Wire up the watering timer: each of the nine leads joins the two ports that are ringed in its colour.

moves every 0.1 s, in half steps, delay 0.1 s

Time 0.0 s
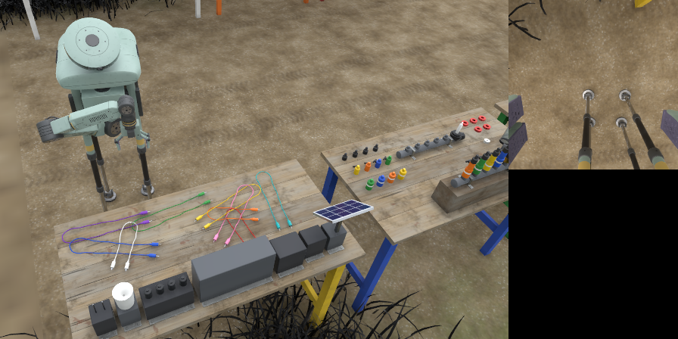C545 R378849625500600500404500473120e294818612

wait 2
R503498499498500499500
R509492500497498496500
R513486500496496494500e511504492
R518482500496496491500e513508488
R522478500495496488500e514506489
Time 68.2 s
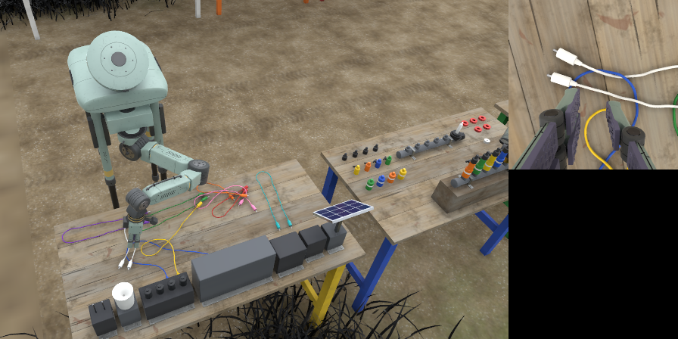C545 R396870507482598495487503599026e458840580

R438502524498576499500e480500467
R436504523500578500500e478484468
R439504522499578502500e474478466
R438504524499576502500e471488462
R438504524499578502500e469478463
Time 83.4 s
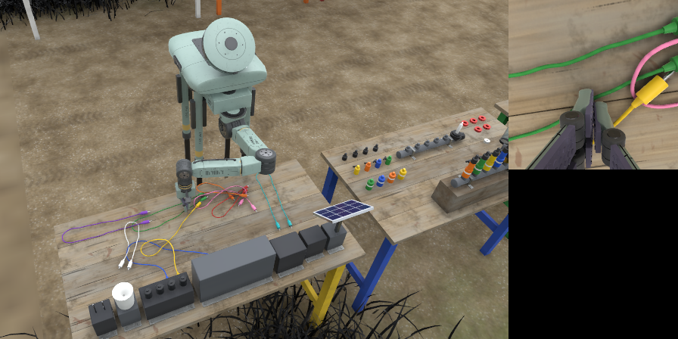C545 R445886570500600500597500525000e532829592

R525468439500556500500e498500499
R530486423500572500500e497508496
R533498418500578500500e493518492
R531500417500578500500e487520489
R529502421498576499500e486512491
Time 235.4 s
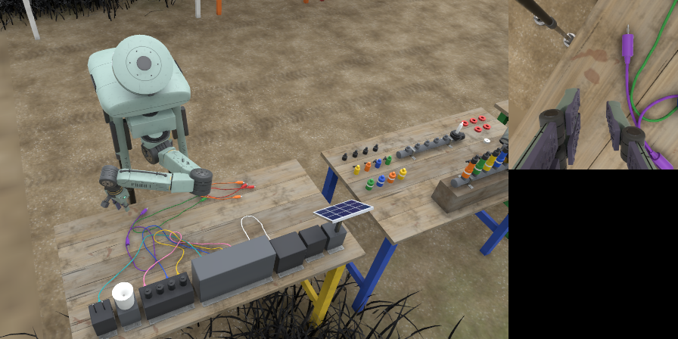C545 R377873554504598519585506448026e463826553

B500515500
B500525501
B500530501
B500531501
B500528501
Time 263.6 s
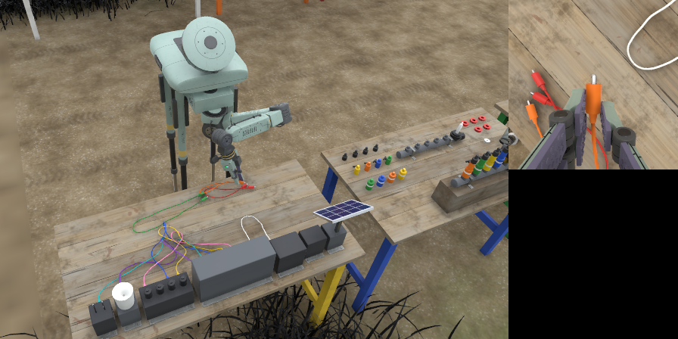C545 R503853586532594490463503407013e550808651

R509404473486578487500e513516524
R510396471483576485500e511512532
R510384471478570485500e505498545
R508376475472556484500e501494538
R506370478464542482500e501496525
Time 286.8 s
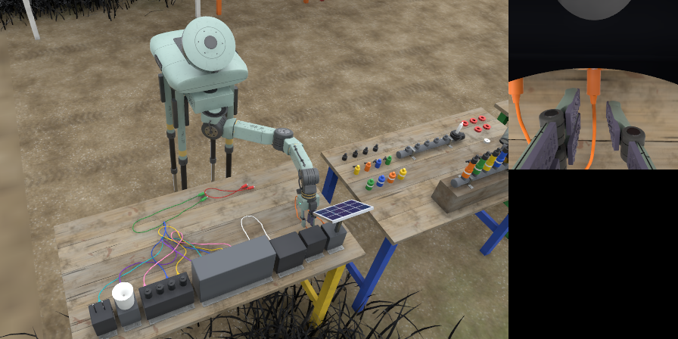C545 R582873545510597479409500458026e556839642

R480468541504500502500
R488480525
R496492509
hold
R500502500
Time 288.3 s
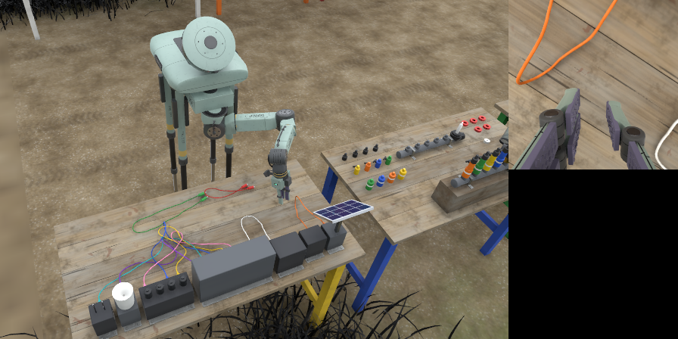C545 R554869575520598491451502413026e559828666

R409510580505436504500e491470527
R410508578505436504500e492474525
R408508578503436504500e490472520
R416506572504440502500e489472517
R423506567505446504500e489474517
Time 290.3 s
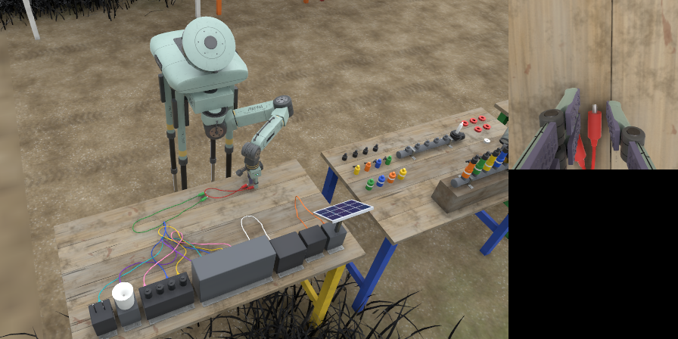C545 R524886611514598513541506409026e556822684

R482512491
R475504488e502490474
R470502488
R476500490
R484502492
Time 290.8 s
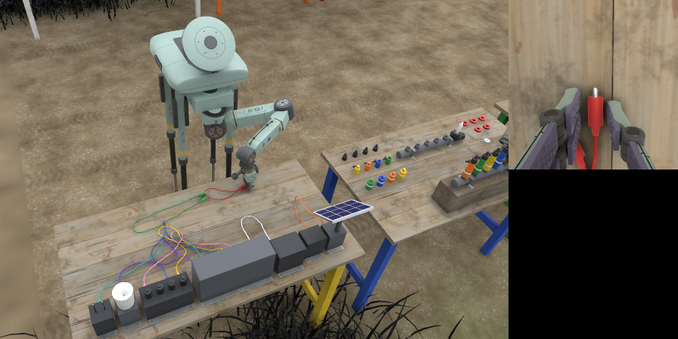C545 R519890609514598513540506409026e557822678

hold
hold
hold
R500502496500494500500
R499500493500488500500
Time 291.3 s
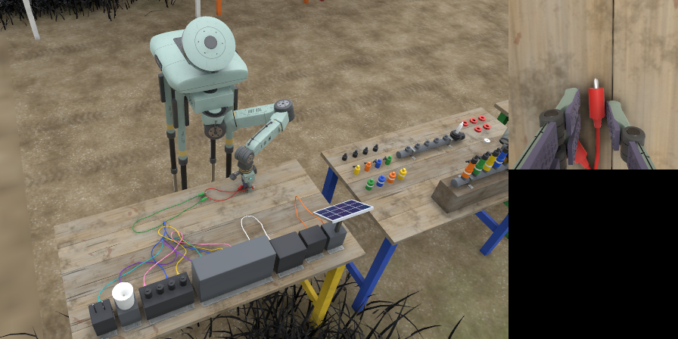C545 R517890608514598513541506409026e557821676

R501502494500490500500
hold
hold
R501500498500500500490
R501500498500500500490
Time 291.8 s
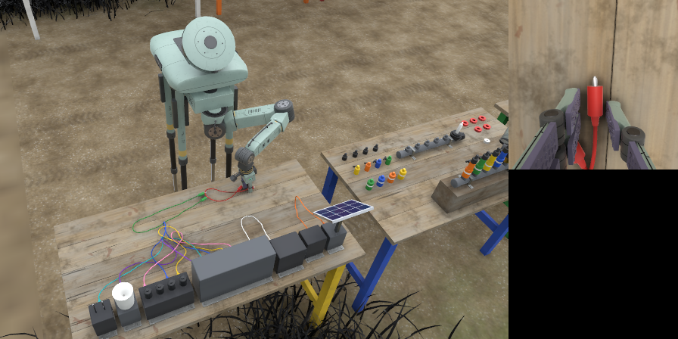C545 R517890607513598514546506411025e557821675

R500502500500500500476
hold
hold
R501500498
hold
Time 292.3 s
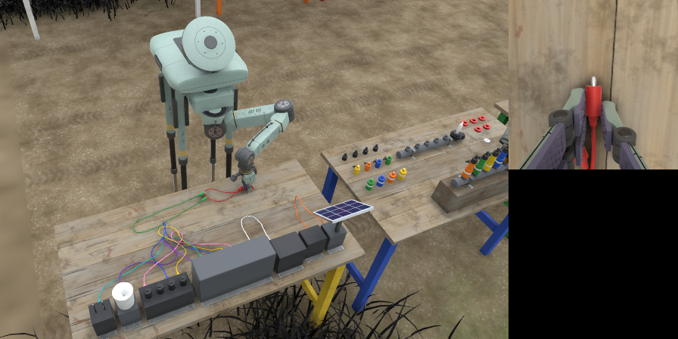C545 R517890607513598514546507411014e557821675

hold
R500496500
R500478500
R502452501
R502424501
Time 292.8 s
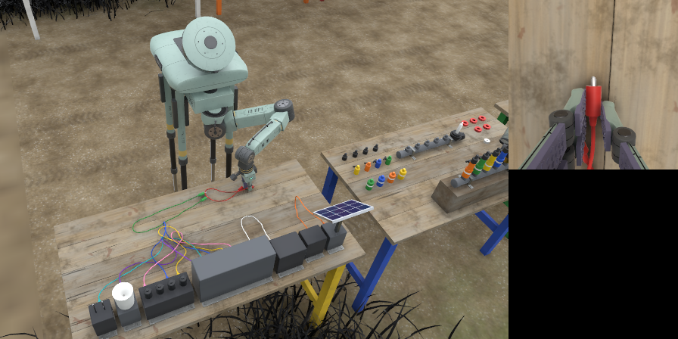C545 R517887607513598514546506411013e557821675

R503404499500502500500
R513396486501514498500
R530404470501530498500e489470490
R550444449501550498500
R567482432499566497500
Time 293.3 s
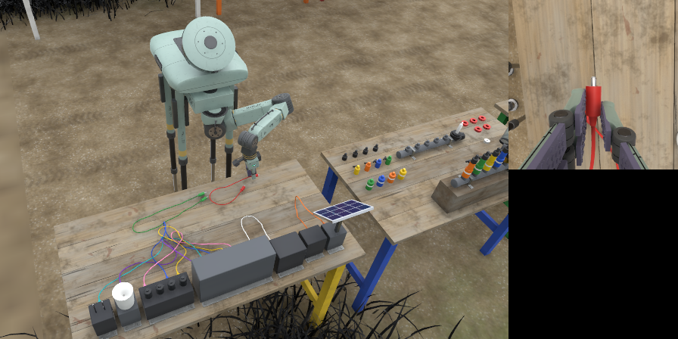C545 R522862603516598511531506405013e554812676

R573512424497572496500e515538474
R574524423495574496500e506516487
R574528423495576496500e507518490
R575526425495576497500e511534487
R575528423494578499500e514548485
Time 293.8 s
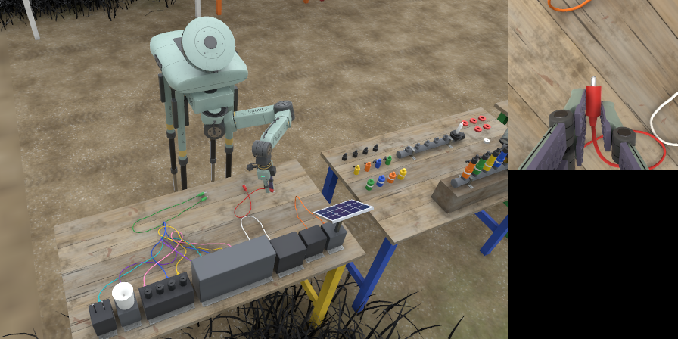C545 R541866582520598496465504406013e556818670

R573528424495574497500e512548479
R573530420495572497500e510548471
R575534416494570499500e507548463
R565538418496554500500e503546453
R553540424496536498500e500546442
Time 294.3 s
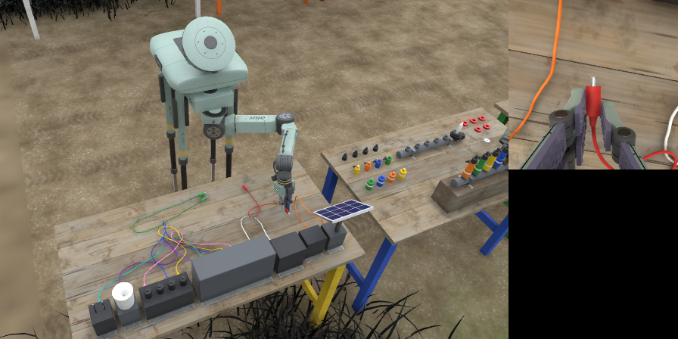C545 R560873561511598481415500447013e559831662

R536534440497518496500
R522526460
R510514480
hold
R500502500500500500500
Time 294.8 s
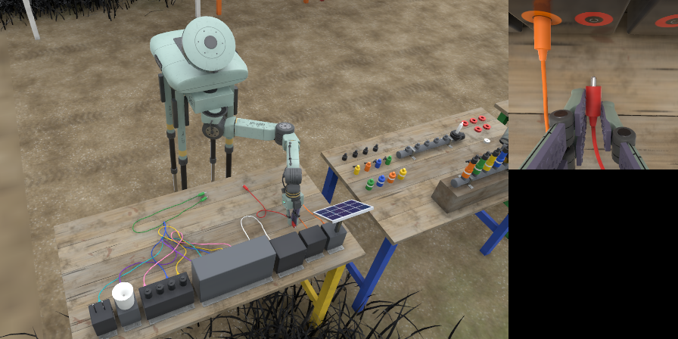C545 R567880549510597479410500457013e558838651

hold
R502500496
R509500482
R519500467500502500500
R519502465
R514502471
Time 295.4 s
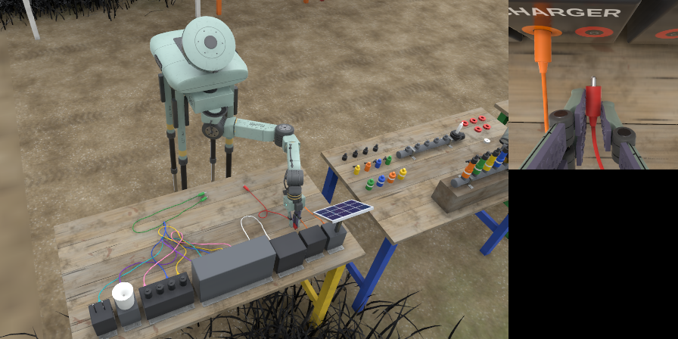C545 R569880546510597479409500458013e557838647

R511500478
R509500482500500500500
R508500484
R507500486
R506500487
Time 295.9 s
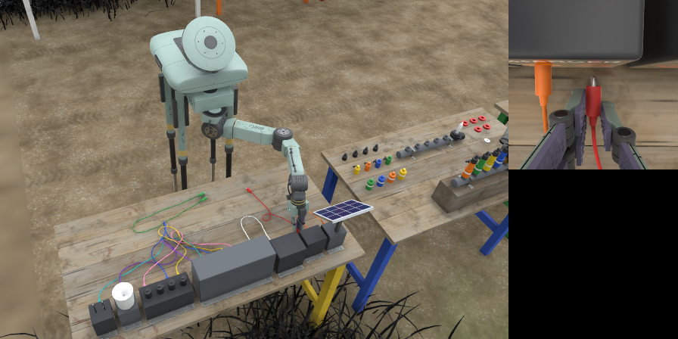C545 R572880539509597479409500458013e555838640

R506500487e495492488
R506500487
R507498486
R508498484496500498500
R509500482
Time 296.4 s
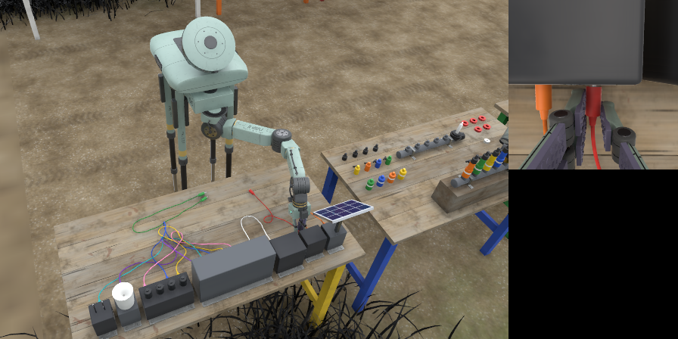C545 R573880537509598480409500458013e553837636

R510500480
R510500480
hold
R508500484
R503500495
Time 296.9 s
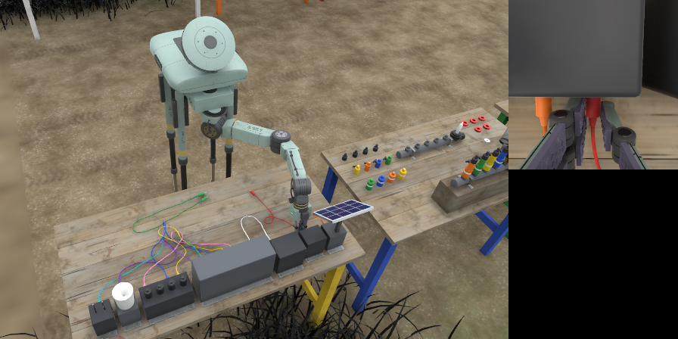C545 R574880535509598481409500458014e552837634

R497500505495500497500
R496500507
hold
hold
R497498505502500501512
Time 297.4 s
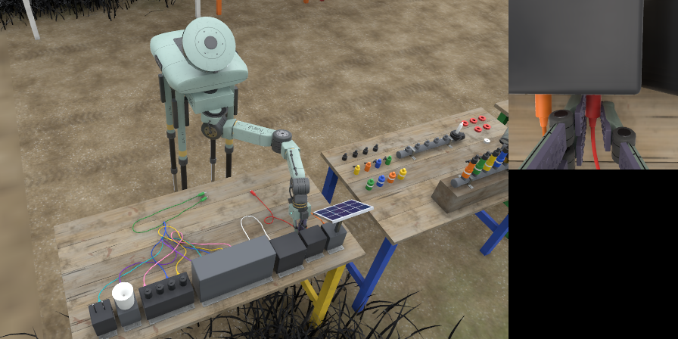C545 R574880535510597478409500458013e554838637

hold
hold
hold
R499498502
R496482509
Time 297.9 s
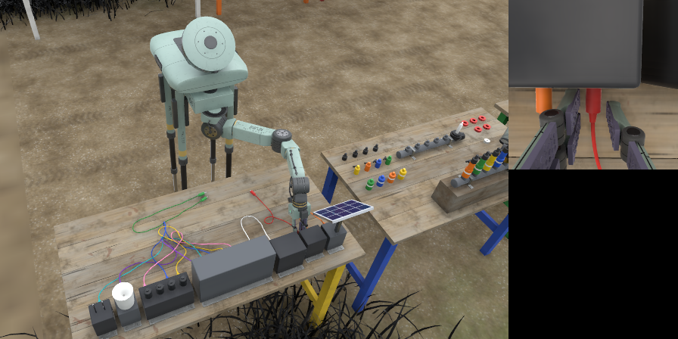C545 R573880536510597479409500458025e554837637

R490466520502500501500
R482456536e507474530
R476456548504500502500e509470540
R480462546
R484474532504502502500
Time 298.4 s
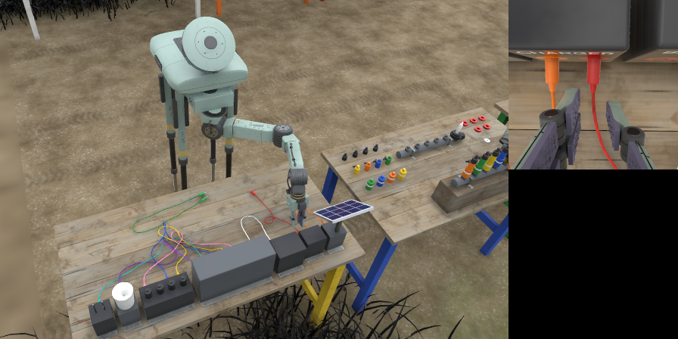C545 R570873542510597479409500458025e555833643

R493488514
R498498504501500503500
hold
hold
R489500508500516500500
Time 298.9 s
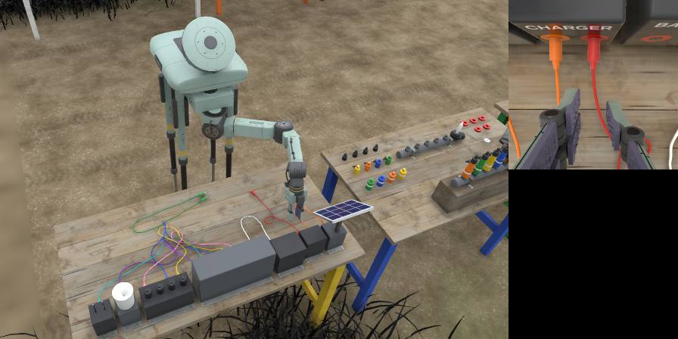C545 R568868548508598481409500458025e556831647

R481502520501534498500
R473502533501552498500
R465504539501566498500e511516541
R461504543501574498500e509512540
R460506545503578499500e507516539
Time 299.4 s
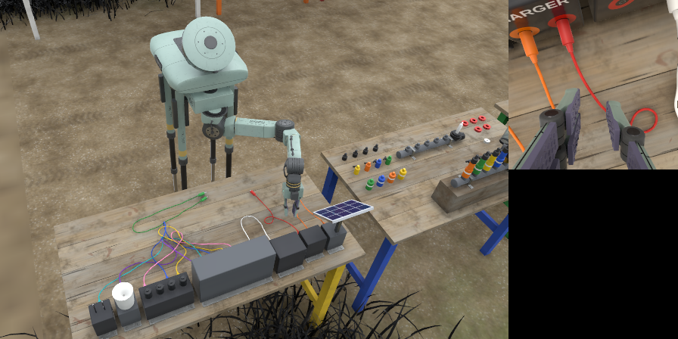C545 R562868554503598479400501494025e558834653

R459506547502578501500e506520532
R459504547502578501500
R458504549501580498500
R457504546501578498500e503518521
R459506547500580500500e501494525
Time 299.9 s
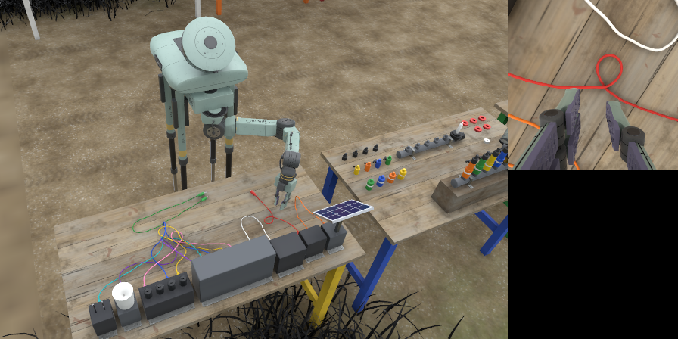C545 R551870567490598483422503563025e560840663

R459506547500580500500e500488527
R458504549500578500500e498476530
R458504549500580500500e498482526
R459504547498580499500e497474525
R459506547498580499500e496472522
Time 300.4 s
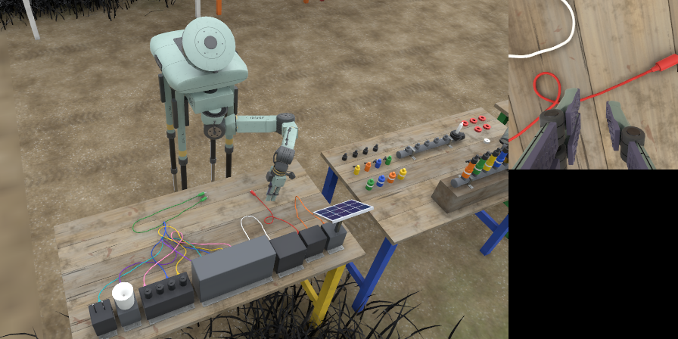C545 R540871580482598493485504599025e560837670

R461504548500580500500e496472522
R461504548499578502500e496480513
R463504544499574502500e494474517
R466504541499568502500e495480511
R474502530500550500500e496480509
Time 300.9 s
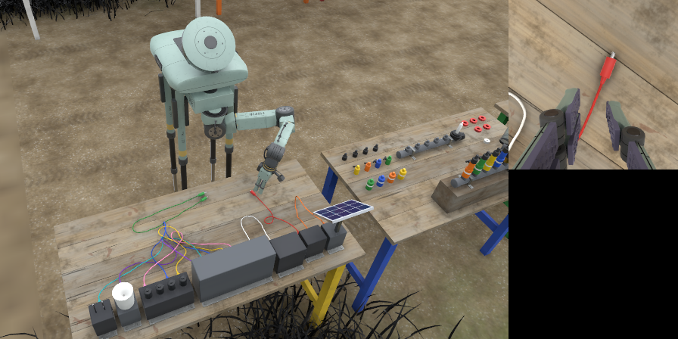C545 R530872593482598506555506583025e559830676

R484502519500534500500e494474508
R493502510500518500500e495480506
Re498492504
hold
R500500500
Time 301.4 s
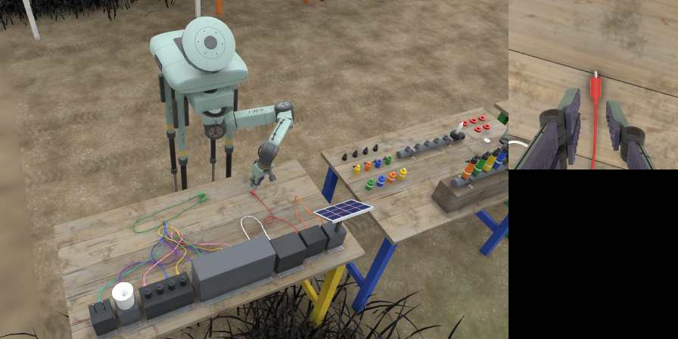C545 R526873598484598510576506564025e558825678

R500504500
R499524502
R497548501
R497564501e505530503
R497564501e505528504
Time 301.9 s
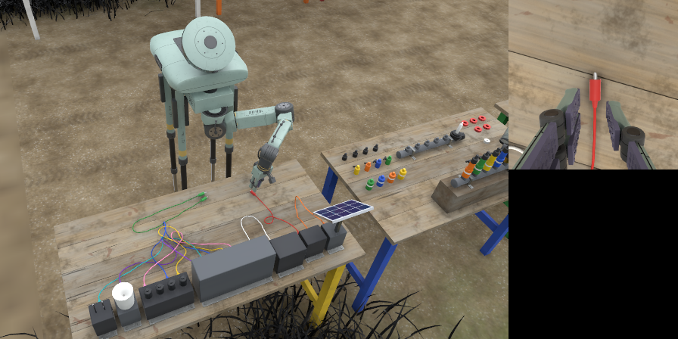C545 R525878598484598510576506565025e559828679

R499552502e504526502
R500536500e503516504
R500518500
hold
hold
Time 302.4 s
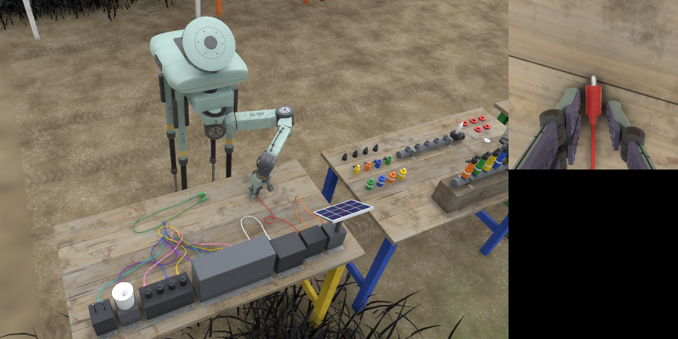C545 R525890598484598510576506565025e560834679

R500502500500500500474
hold
hold
R502502501502500501500
hold
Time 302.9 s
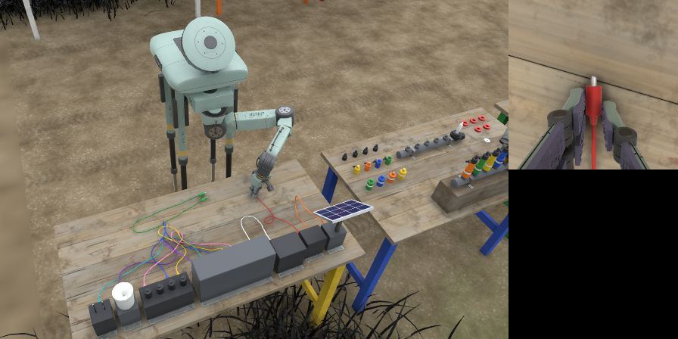C545 R525890598484598510576506564014e560834679

hold
hold
hold
R502488501
R502466501
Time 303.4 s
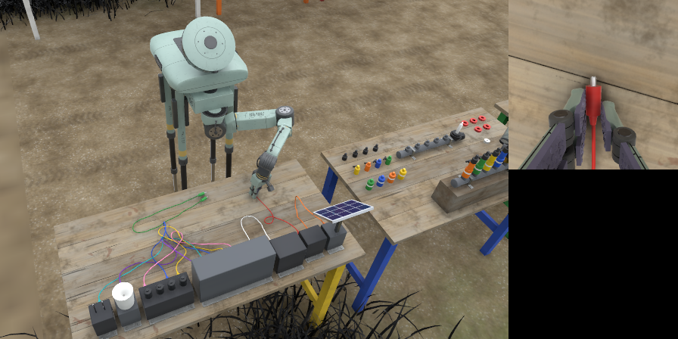C545 R525890598483598510576506564014e560834679

R503438495500492500500e495466497
R506416487500476500500e491450496
R510420476502458501500e490450493
R513444464502440501500e489454490
R516470459503428499500e491464491
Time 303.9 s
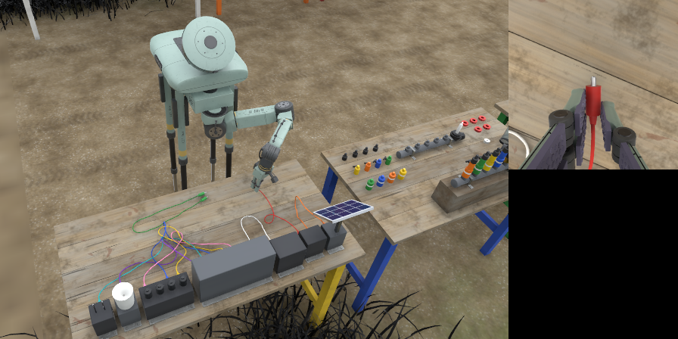C545 R526874596482598507564506577014e558825678

R518488458503424499500e493472492
R518498458500426500500e492474494
R519502456500424500500
R518504458500426500500e502504487
R518506460500426500500e503508488
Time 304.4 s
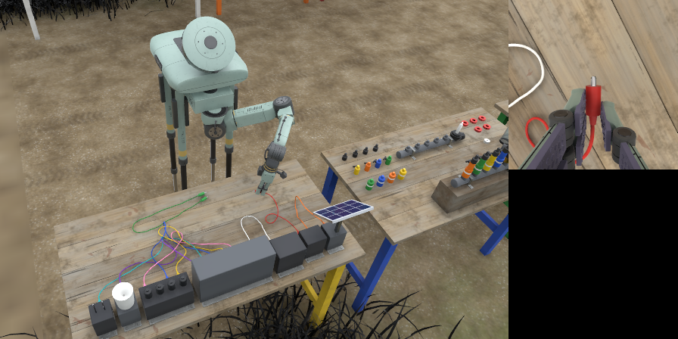C545 R531870584481598496499504600014e556816675

R518506458500426500500e501498485
R518504458502428501500e503506481
R518504460502426501500
R520504459500424500500e500500478
R518502458499424502500e503504477
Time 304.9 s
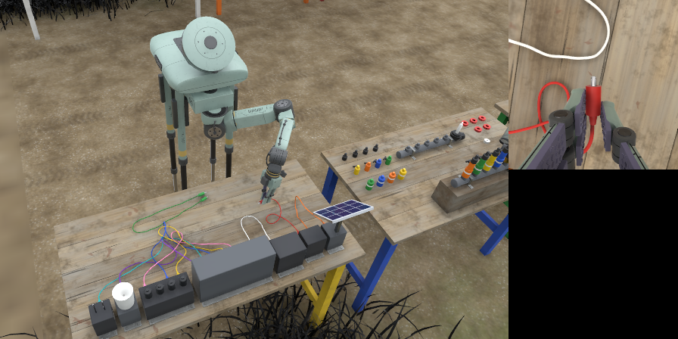C545 R536871572486598486435502576014e556818670

R518504458499424502500
R518506458499424502500e498500468
R520506459500426500500e499504466
R522506455499424502500e493494459
R522508451499426502500e493498450
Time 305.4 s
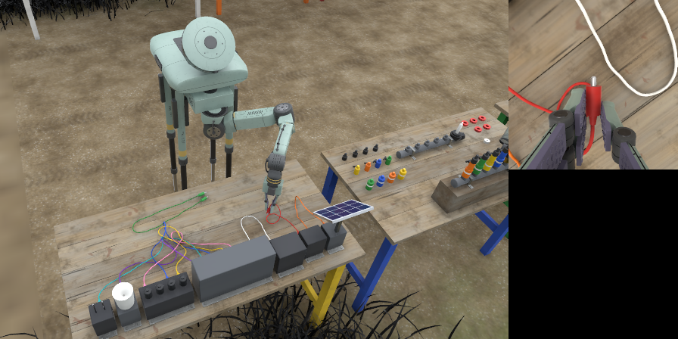C545 R541873561498598480401501516014e556818662

R526516442498430499500e496516440
R530524434498440499500
R530528439498458499500
R524524452
R513516473498496499500
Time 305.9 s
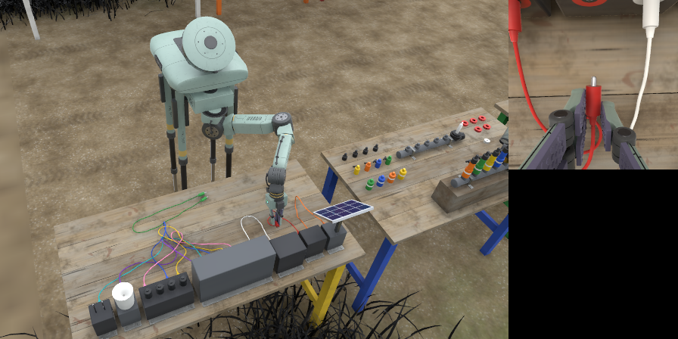C545 R548878545508598482409500459014e553821646

R505506489
hold
hold
R509500482502500501500
R519500467
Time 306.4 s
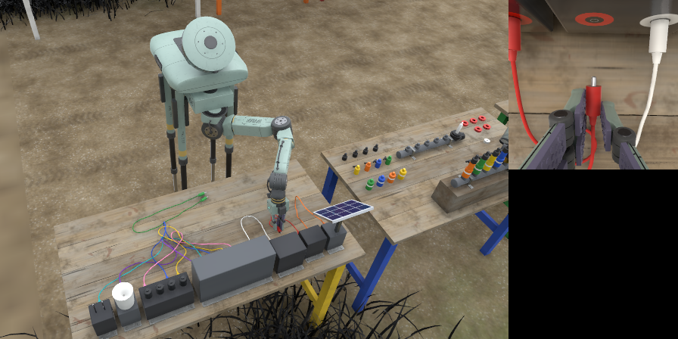C545 R550880541509598481410500457014e553822643

R518502464502500501500e487504463
R514500471e488500470
R511498477e491502473
R510500480e494506481
R508500484e495504484
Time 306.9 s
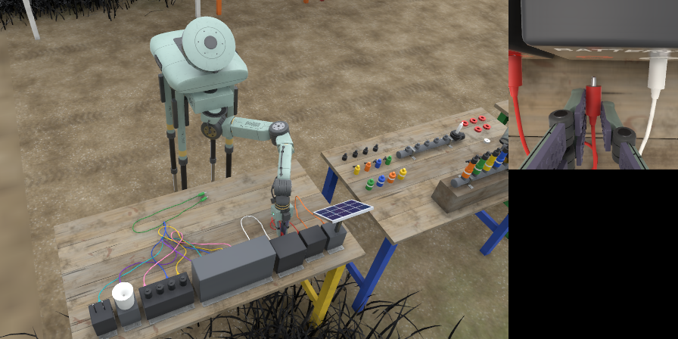C545 R554880533508598483410500457014e550824634

R506500487e495504487
R506500487e495500488
R504502487498500499500
R506500487496500498500
R506500487495500497500
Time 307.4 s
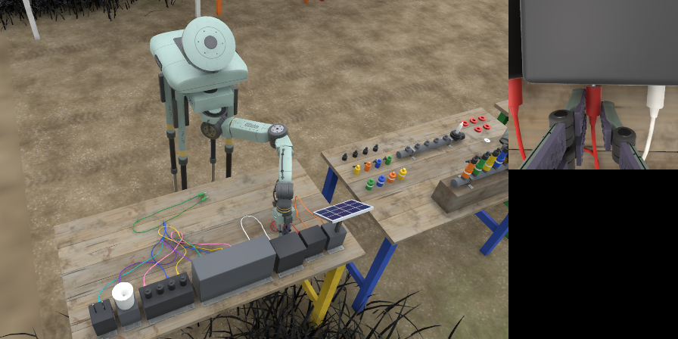C545 R555880529508598482410500457014e548825630

R508500484493500496500
R510500480
R511500478495500497500
R510500480
hold
